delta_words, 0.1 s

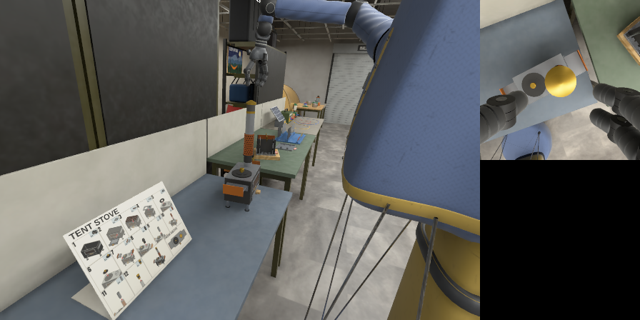R 79 28 1346, -12 99 12, 72 0 69, 70, tips 0 -47 176, 15 45 178, -15 46 178. Base. Camera 721, 2 34 94, 100 -5 0

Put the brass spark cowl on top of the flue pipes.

done
